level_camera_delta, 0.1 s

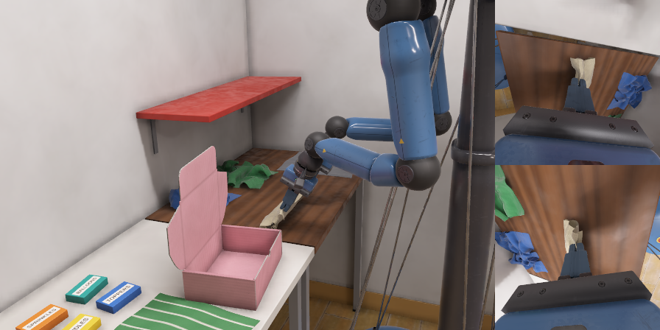R 179 559 1505, -41 89 19, 81 45 -37, 2. L 90 558 1311, -41 89 19, -81 -45 38, 2. Base. Camera 642, -1 31 95, 100 5 0

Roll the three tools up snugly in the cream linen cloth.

R510485495502500506502 L509485496503500505503 B500500500
